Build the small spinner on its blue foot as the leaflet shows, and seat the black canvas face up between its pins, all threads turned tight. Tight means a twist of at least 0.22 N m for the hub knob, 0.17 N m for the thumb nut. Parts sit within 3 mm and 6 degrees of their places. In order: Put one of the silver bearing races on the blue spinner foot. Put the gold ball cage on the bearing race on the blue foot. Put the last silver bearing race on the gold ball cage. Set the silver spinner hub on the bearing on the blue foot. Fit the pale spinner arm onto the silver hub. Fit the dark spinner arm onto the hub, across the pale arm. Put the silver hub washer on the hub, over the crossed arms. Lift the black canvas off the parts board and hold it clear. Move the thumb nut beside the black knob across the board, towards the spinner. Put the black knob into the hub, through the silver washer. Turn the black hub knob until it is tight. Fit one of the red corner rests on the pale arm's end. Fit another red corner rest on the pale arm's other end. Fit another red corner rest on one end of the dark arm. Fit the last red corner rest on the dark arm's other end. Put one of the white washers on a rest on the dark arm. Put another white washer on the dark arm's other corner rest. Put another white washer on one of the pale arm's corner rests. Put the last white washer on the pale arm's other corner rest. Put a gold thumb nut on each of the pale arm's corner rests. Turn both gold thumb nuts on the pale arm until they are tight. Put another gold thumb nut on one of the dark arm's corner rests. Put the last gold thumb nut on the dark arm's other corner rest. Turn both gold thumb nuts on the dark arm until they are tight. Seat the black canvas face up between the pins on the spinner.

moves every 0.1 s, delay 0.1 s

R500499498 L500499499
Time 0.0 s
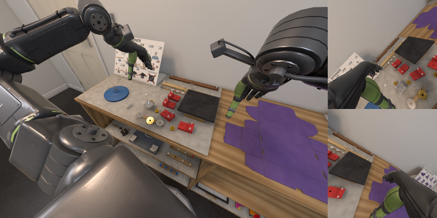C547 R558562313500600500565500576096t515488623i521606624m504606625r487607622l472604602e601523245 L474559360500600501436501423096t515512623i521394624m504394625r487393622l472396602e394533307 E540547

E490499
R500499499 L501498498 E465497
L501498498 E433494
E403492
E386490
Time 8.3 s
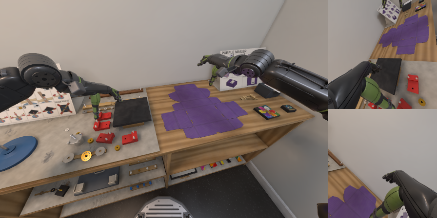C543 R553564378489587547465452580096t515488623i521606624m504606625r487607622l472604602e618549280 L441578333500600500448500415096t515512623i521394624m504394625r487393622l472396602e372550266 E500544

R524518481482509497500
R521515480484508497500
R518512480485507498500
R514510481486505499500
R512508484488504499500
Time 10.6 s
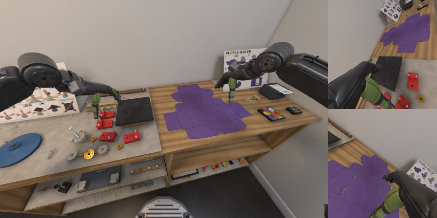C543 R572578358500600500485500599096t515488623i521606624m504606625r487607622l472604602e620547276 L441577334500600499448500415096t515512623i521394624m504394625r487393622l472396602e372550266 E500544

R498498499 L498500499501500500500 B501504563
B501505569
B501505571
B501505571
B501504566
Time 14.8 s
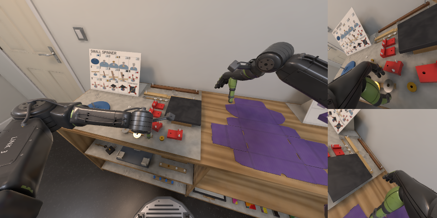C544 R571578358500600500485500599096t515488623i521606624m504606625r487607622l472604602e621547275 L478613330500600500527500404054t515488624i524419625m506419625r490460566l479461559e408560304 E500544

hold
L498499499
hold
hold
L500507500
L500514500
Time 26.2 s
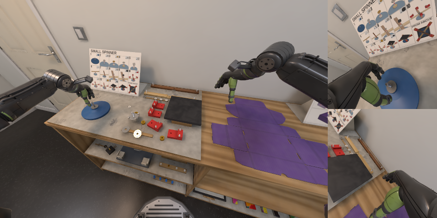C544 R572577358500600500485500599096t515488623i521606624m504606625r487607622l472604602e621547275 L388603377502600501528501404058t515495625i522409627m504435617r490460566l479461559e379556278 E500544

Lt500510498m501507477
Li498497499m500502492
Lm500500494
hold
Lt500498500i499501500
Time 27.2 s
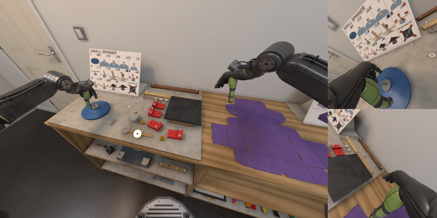C544 R572577358500600500485500599096t515488623i521606624m504606625r487607622l472604602e621547275 L395603373498600500506501400048t515495623i515408625m506457575r490460566l479461559e377557275 E500544

L529499482502536507500t500498495i500504493
L528499483502536506500t500497494i500503493
L526500482503536505500t500495496i500501502m500500499
L526500482504536505500t500498495i500501497
L525500483505536505500t500498500i501502499
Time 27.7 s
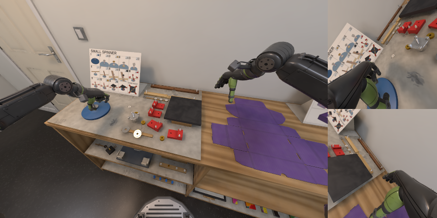C544 R572577358500600500485500599096t515488623i521606624m504606625r487607622l472604602e621547275 L411603364488599510442501418034t515487612i515419612m506457574r490460566l479461559e374557271 E500544

L525501483505536504500t500501499i500499499
L525501482506537503500t500500499i500499499m500500501
L526501482507536503500e502502504
L527502481507536502500t500500499
L530503479506536501500
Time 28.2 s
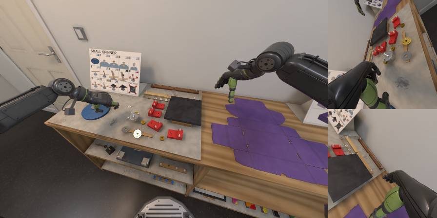C543 R572577358500600500485500599096t515488623i521606624m504606625r487607622l472604602e621547276 L425604356493596528404500473033t515486610i515420611m506457574r490460566l479461559e375559271 E500544

L533504477506536500500
L539506475505526499500
L547509471503512499500
L549512470501503500500e503503504
L546515471e505503507
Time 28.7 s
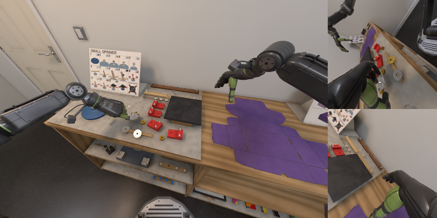C544 R572577358500600500485500599096t515488623i521606624m504606625r487607622l472604602e621547275 L446607343509592537403500524033t515486609i515419610m506457575r490460566l479461559e377563273 E500544

L538515476e506505508
L528515482e506506508
L516509490
L506503496
hold
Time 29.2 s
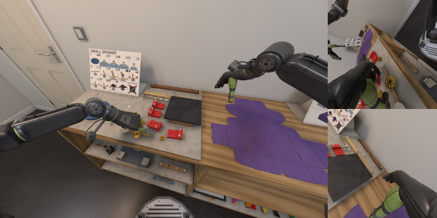C543 R572577358500600500485500599096t515488623i521606624m504606625r487607622l472604602e621547276 L464615333509592537403499524033t515486609i515419610m506457575r490460566l479461559e379565277 E500544

hold
L499499499
hold
hold
L499499499
hold
L499500499
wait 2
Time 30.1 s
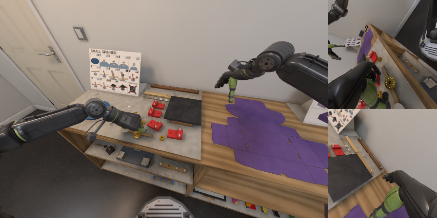C543 R572577358500600500485500599096t515488623i521606624m504606625r487607622l472604602e621547276 L464616333509592537403500524033t515486609i515419610m506457575r490460566l479461559e379565277 E500544

L500506500
L500513501
L500515500
L500512500
L500509499
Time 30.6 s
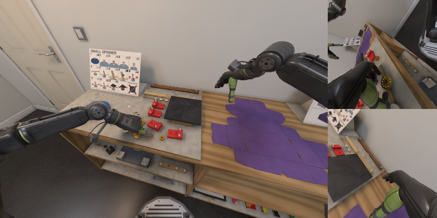C543 R572577358500600500485500599096t515488623i521606624m504606625r487607622l472604602e621547276 L464620333509593537403500524033t515486609i515419610m506457575r490460566l479461559e379567277 E500544

L500506499
L500503499500501500500
Li500500501
hold
Lt500501501
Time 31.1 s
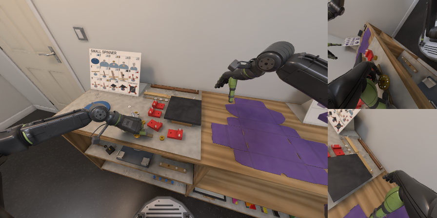C543 R572577358500600500485500599096t515488623i521606624m504606625r487607622l472604602e621547276 L464623334510592537403500525033t516486609i515420610m506457575r490460566l479461559e380569278 E500544

Lt501495498i501505498
hold
L499502499
Lt500497499i500504500
Lt501496499i501505500
Li501505500
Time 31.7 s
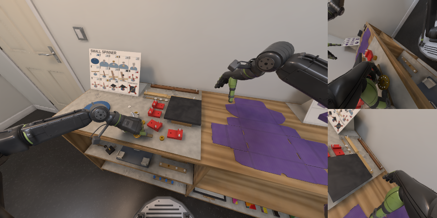C543 R571577358500600500485500599096t515488623i521606624m504606625r487607622l472604602e621547276 L464623333510592537403500525026t516481607i516424608m506457575r490460566l479461559e380569277 E500544

Lt501497500i501505500
Lt499502500i500501500
Lt499500499i500502499m500500499r500500499
Lt499497499i500504499m500500497r500500497l500500497
Ll501500497
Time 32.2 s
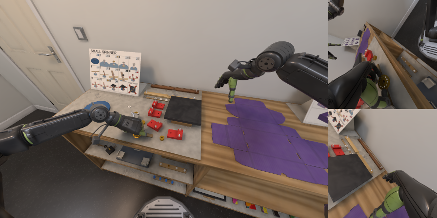C543 R572577358500600500485500599096t515488623i521606624m504606625r487607622l472604602e621547276 L464623333509593537403500525023t516480606i517428607m506457575r490460566l479461559e380569278 E500544

L500495499t501497500i501504500m500500497r500500497
L500490499t501498500i501503500m500500497r500500497l501499498
L500483499i500502500m501500497l500500498
L500478499t500498500i500501500m501500497r500499498l500499498
L500479499t500497501i500504501m500500505r500500505l500501504
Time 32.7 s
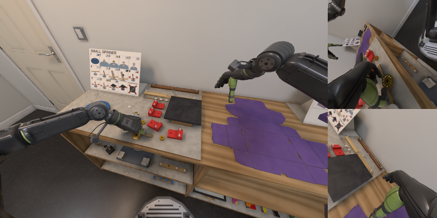C543 R572577358500600500485500599096t515488623i521606624m504606625r487607622l472604602e621547276 L464620333509592537403500525018t517477606i518432607m506456569r490460561l479460555e380567277 E500544

L500486499t500496501l500501505
L500493499t501496500i501504500
Lt501496500i501505500
Li500505500
Lt500497500i500505500
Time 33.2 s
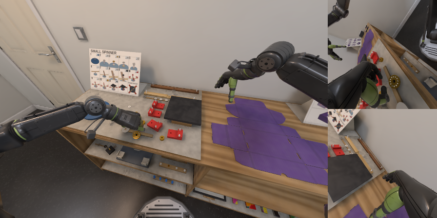C543 R572577358500600500485500599096t515488623i521606624m504606625r487607622l472604602e621547276 L464613333509592537403500525010t517472607i518437608m506457574r490460566l479461559e379565277 E500544

Lt500497500i500505500
Lt500497500i501505500
Lt500497500i501505500
Lt500496500i501505500
Li500505500
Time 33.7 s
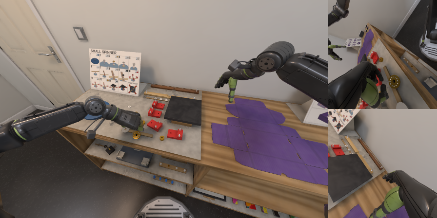C543 R572577358500600500485500599096t515488623i521606624m504606625r487607622l472604602e621547276 L464614333509592537403500525001t518467607i519444608m506457574r490460566l479461560e379565277 E500544

Lt500496499
L502495500t500505499i499489499
L511480506t499517500i498478499
L521468512t497523505i496472504
L525475514
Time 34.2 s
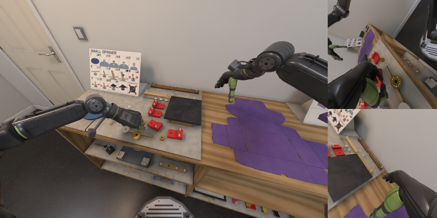C543 R572577358500600500485500599096t515488623i521606624m504606625r487607622l472604602e621547276 L466610334509592537403500525008t517470606i518438608m506456574r490460566l479461560e381565280 E500544

L523488513t498509503i498491503
L514496507
hold
L499499499
hold
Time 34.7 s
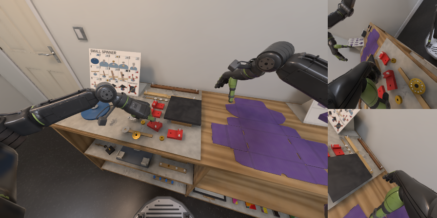C544 R571577358500600500485500599096t515488623i521606624m504606625r487607622l472604602e621547275 L475603340509593537403499525035t515487611i515419612m506456574r490460566l479461560e387563288 E500544

L497500497t500499499i500501500
L487502489498500500500t501497499i501503499m500500499r500499499l500500499
L478506481496500501500t501498498i501501498m500500499r499500500l501500500
L473519477495499501500t500498500i500502500
L475530478494499501500t500496499i500504499m500500497r500500497l500500498e485506479
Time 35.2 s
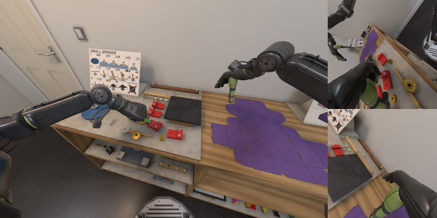C544 R571577358500600500485500599096t515488623i521606624m504606625r487607622l472604602e621547275 L470605335508594534403500525032t515485610i516421611m506456574r490460565l479461559e383563283 E500544

L483531485495500501500t500501501i500500499m500500501r500499500l499500500e492507487
L492524493t500499500i500502499m500500499r500499499l500500499e497507494
L497512497t500498500i500502499m500500497r500500497l501499497e499503498
Lm500500497r500500497l501499497
Lm500500497r500500497
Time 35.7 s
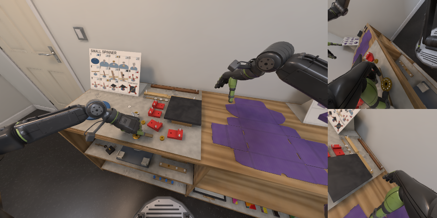C544 R572577358500600500485500599096t515488623i521606624m504606625r487607622l472604602e621547276 L462618329507596528403500524028t515483610i516424610m506456572r490459564l479461558e379566277 E500544

Lt500504500i499496500m500500504r500500504l500501504
L500500499t500505501i499494502
L501503500499498500500l500501502
L501507502499496500500l500500501
L501509502499497499500t500501500
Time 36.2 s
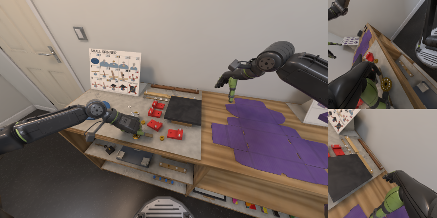C543 R572577358500600500485500599096t515488623i521606624m504606625r487607622l472604602e621547276 L463619329507596528403500523033t515486610i515420611m506456574r490460566l479461559e379566277 E500544

L502510502500498499500
L501509502
L500507501
L500504501
hold
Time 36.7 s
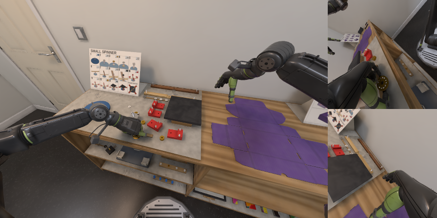C543 R572577358500600500485500599096t515488623i521606624m504606625r487607622l472604602e621547276 L463624330507596527402501520034t515487610i515419611m506456574r490460566l478461560e380569278 E500544

L500501500
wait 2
Lt501495497i501504497
hold
Li501504497
Lt500497499i500503499
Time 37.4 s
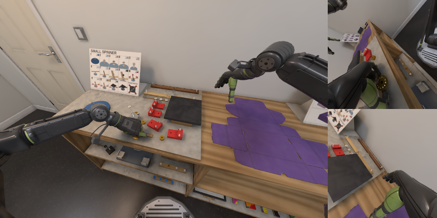C543 R572577358500600500485500599096t515488623i521606624m504606625r487607622l472604602e621547276 L463625331506596528402501520029t516484608i516423609m506456574r490460566l478461560e380569278 E500544

Lt500495499i500505499
Li500505500
Lt500501500i500501500
Lt500499499i500502499m500500499r500500499l501500499
Lt500496499i501504498m500500497r500500497l501500497
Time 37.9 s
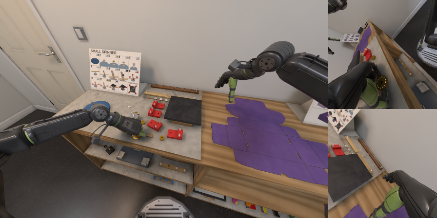C543 R572577358500600500485500599096t515488623i521606624m504606625r487607622l472604602e621547276 L463625331507596528402501520024t516480607i516426608m506456574r490460566l478461560e380569278 E500544

L500499499
L500498499i501505499m500500497r500500497l501500497
L500495498m500500497r500500497l501499497
L499490497t501495499m500500497
L499482497m500500497r500500497l500500498
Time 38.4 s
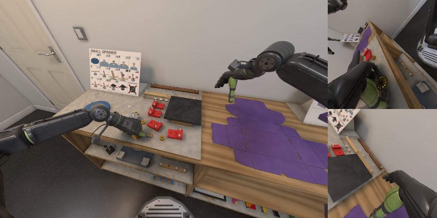C543 R572577358500600500485500599096t515488623i521606624m504606625r487607622l472604602e621547276 L463624331507596527402501520023t516480606i517427607m506456570r490460562l479461556e380569278 E500544

L500477498m500500497l500500498
L500479498m500500497r500499497l500500498
L500485499
L499492499m500500497r500499498l500499499
hold
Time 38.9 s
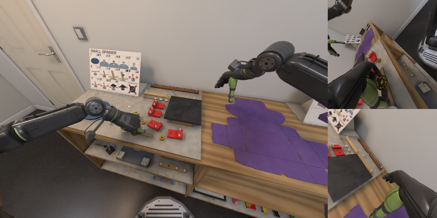C543 R572577358500600500485500599096t515488623i521606624m504606625r487607622l472604602e621547276 L463615330507596528402501520023t517479606i517427608m506456565r490459558l479460553e379566277 E500544

hold
L498498501499498500500m500499499r499499499l500499499
L487493508498491500500
L474488517498483500500
L463486524497474500500
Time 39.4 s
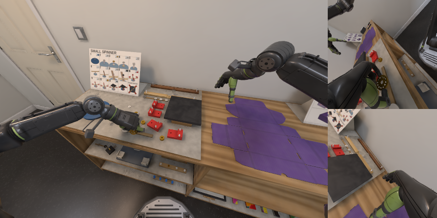C544 R572577358500600500485500599096t515488623i521606624m504606625r487607622l472604602e621547276 L461613331505596526401501514023t517479606i517427608m506455563r490458557l478459551e378565276 E500544

L458485527496467500500e489487484
L459486527496464499500e492486488
L461488526496463499500
L463490524496463498500
L464490524496463498500
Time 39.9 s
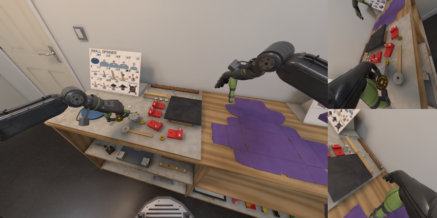C543 R572577358500600500485500599096t515488623i521606624m504606625r487607622l472604602e621547276 L439606345493598518411502455023t517479606i517427608m506455563r490458556l478459551e374559269 E500544

L464492524497463497500
L463493524497463497500
L462494523497463496500
L462494524499463496500
L459496526500463496500
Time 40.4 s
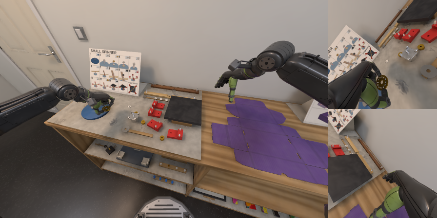C543 R572577358500600500485500599096t515488623i521606624m504606625r487607622l472604602e621547276 L418603358492600505461501408023t517479606i517427608m506455563r490458556l478459551e373557269 E500544

L456498528500464496500e507498513
L455501528500467496500e509498516
L457503527501473497500
L465506522501484498500
L476507515500494500500
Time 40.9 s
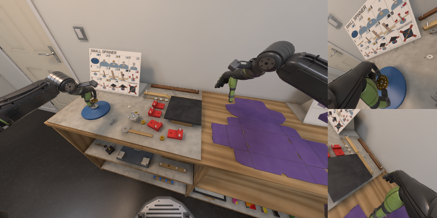C544 R572577358500600500485500599096t515488623i521606624m504606625r487607622l472604602e621547276 L395603373498600501523501403023t517479606i517427608m506455563r490458556l478459551e377557275 E500544

L488504507
hold
hold
hold
hold
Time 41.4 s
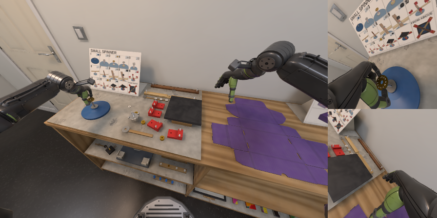C544 R572577358500600500485500599096t515488623i521606624m504606625r487607622l472604602e621547275 L388605377498600501528501404023t517479606i517427608m506455563r490458556l478459551e379558278 E500544

hold
L501499499
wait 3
L501502499
L501506500501500500500
L501507500
